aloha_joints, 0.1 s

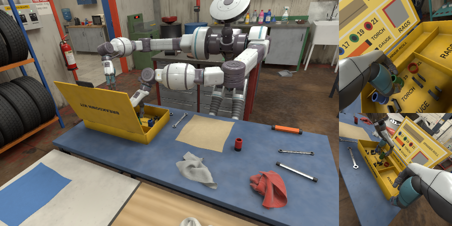R joints -14 85 53 94 108 -68 -34, 612 -645 160, -1 1 -100, 85 53 0, 32, tips 21 32 153, 30 84 154, 6 84 155. L joints 116 -6 -90 73 52 -72 66, 779 -353 65, 0 0 -100, -95 31 0, 35, tips 22 -30 153, 30 -85 155, 6 -87 154. Torso joints 387. Base. Camera 1564 294 668, -76 -41 -51, -44 89 -7
[2.020, -0.099, -1.569, 1.270, 0.900, -1.255, 1.157, 0.30, 0.022, -0.030, 0.153, 0.030, -0.085, 0.155, 0.006, -0.087, 0.154, -0.236, 1.490, 0.926, 1.638, 1.877, -1.183, -0.593, 0.27, 0.021, 0.032, 0.153, 0.030, 0.084, 0.154, 0.006, 0.084, 0.155, 0.387, 0.000, 0.000, 0.000]

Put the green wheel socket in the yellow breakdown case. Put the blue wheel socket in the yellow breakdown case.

[2.020, -0.099, -1.569, 1.268, 0.899, -1.254, 1.155, 0.31, 0.022, -0.030, 0.153, 0.030, -0.084, 0.155, 0.006, -0.090, 0.156, -0.236, 1.490, 0.925, 1.637, 1.877, -1.183, -0.593, 0.27, 0.021, 0.031, 0.153, 0.030, 0.084, 0.155, 0.006, 0.084, 0.154, 0.387, 0.000, 0.000, 0.000]
